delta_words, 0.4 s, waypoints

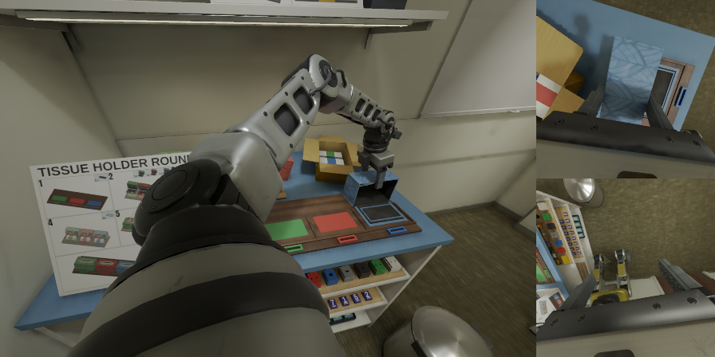R 352 48 -204, 0 100 0, 31 0 -95, 110. L 355 377 528, 23 97 4, 19 -1 -98, 65. Base. Head 72 35. Camera 477, 0 58 81, 100 0 0

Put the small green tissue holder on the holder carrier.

R right 0 L down 2 tipaway 0 open 21 B500500500
